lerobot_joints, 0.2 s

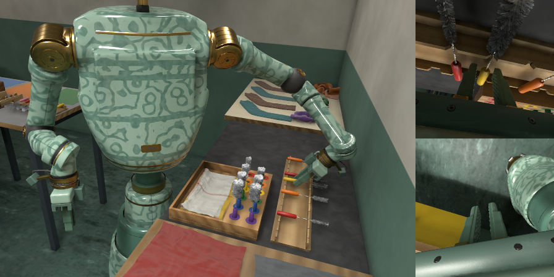R joints -19 20 -13 134 147 123 75, 247 -237 46, 13 -1 -99, -99 9 -13, 15. L joints -27 66 2 75 130 -105 64, 155 527 31, -33 -49 -81, 83 -56 0, 26. Torso joints 405. Base. Camera 987 -77 646, -86 26 -43, 27 96 5
{"right_j1.pos": -19.2, "right_j2.pos": 19.8, "right_j3.pos": -12.6, "right_j4.pos": 133.8, "right_j5.pos": 146.7, "right_j6.pos": 122.7, "right_j7.pos": 75.2, "right_grip.pos": 14, "left_j1.pos": -26.5, "left_j2.pos": 66.5, "left_j3.pos": 2.3, "left_j4.pos": 74.7, "left_j5.pos": 130.0, "left_j6.pos": -104.8, "left_j7.pos": 64.2, "left_grip.pos": 23, "t1.pos": 405.0, "forward.pos": 0.0, "left.pos": 0.0, "turn_left.pos": 0.0}

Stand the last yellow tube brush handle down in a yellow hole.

{"right_j1.pos": -19.2, "right_j2.pos": 19.8, "right_j3.pos": -12.6, "right_j4.pos": 133.8, "right_j5.pos": 146.7, "right_j6.pos": 122.7, "right_j7.pos": 75.2, "right_grip.pos": 14, "left_j1.pos": -26.1, "left_j2.pos": 66.3, "left_j3.pos": 2.0, "left_j4.pos": 74.4, "left_j5.pos": 129.7, "left_j6.pos": -104.8, "left_j7.pos": 64.1, "left_grip.pos": 23, "t1.pos": 405.0, "forward.pos": 0.0, "left.pos": -0.1, "turn_left.pos": 0.0}
